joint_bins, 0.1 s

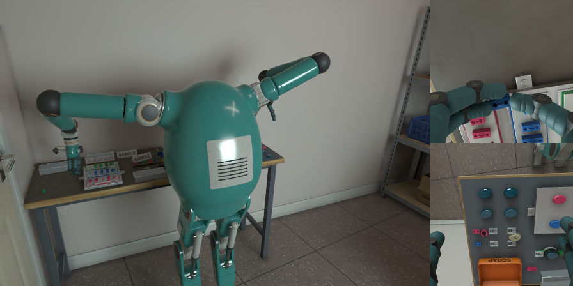R joints 72 127 -70 137 105 -69 -62, 251 -422 221, 0 -1 -100, 0 100 -1, 126, tips 0 -75 146, 12 74 147, -12 74 147. L joints 8 101 -28 104 -86 56 -1, 316 535 55, 1 0 -100, 97 -24 1, 10, tips 0 17 130, 12 -3 130, -12 -17 132. Torso joints 470. Base. Camera -1089 453 722, 85 -37 -38, -40 -92 1

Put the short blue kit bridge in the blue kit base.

128 128 128 128 128 128 128 255 128 128 128 128 128 128 128 128 128 139 117 126 129 118 139 132 0 128 128 128 128 128 128 128 128 128 128 128 128 128
